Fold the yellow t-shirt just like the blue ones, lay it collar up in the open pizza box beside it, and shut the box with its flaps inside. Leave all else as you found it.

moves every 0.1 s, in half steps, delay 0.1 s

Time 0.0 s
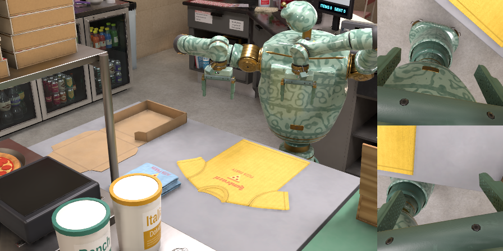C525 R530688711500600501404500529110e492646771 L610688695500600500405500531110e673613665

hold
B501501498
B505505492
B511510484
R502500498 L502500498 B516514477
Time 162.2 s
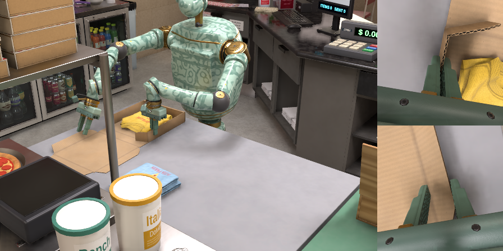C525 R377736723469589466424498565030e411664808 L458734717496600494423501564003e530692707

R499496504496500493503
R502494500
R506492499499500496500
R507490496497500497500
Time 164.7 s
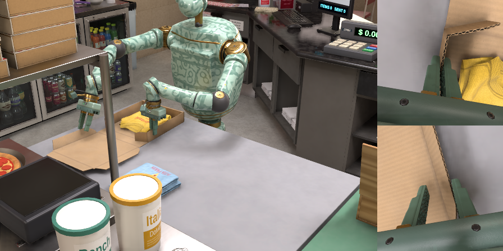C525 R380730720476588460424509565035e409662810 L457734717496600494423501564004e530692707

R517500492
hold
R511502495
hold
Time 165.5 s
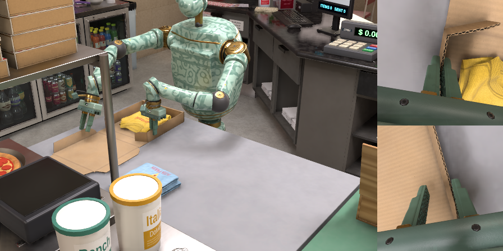C525 R382730718476589460424509565034e410662809 L457734717496600494423501564004e530692707

hold
hold
R509500496
R513500495
R515500493
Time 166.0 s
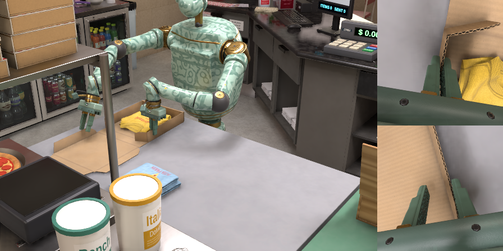C525 R382730718476589460424509565034e411662808 L457734717496600494423501564004e530692707

R516500490
R516500490e510494490
R518500490
R516500490
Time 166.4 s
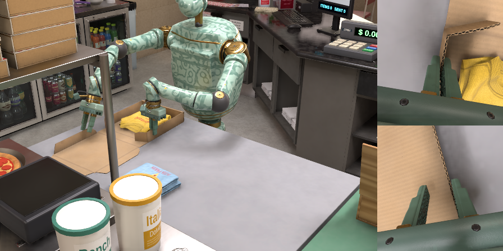C525 R384730716476589460424509565034e412661806 L457734718496600494423501564004e530692707

R516502490
R516504490
R517504492
R517506492
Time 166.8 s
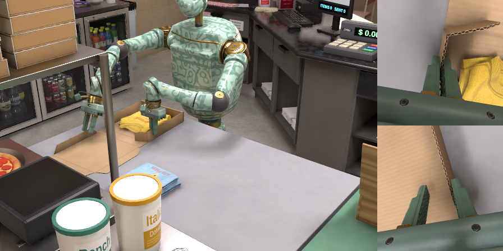C525 R386730715476589460425509565034e414662805 L457734718496600494423501564004e530692707

R515506493
R513508493
R511506495
R509506496
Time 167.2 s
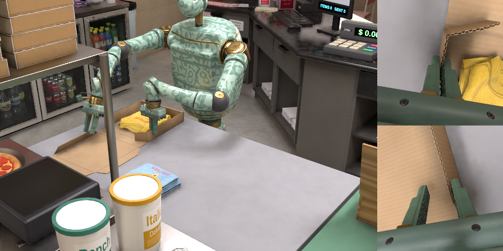C525 R388731713476589460424509565034e415662804 L457734718496600494423501564004e530692707

hold
hold
hold
R500502502
R497502505500500500500
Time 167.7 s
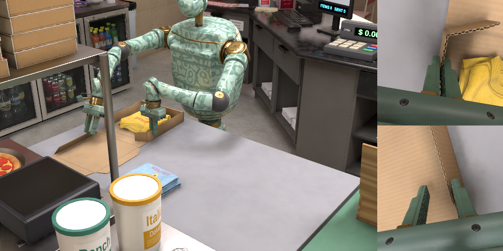C525 R388731713477589460424509565034e415663804 L457734718496600494423501564004e530692707

R492502510502500502500
R485504516505500503500
R481504517505500505500
R481502517505500505500
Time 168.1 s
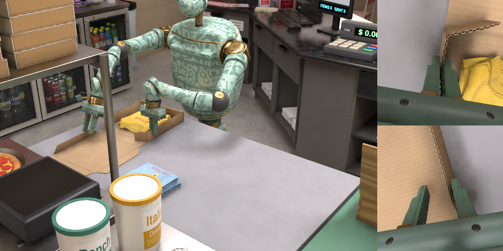C525 R385732716474589462424505565034e414662805 L457734718496600494423501564004e530692708

R483500516505500505500
R485500514505500505500
R490498510
R495498507
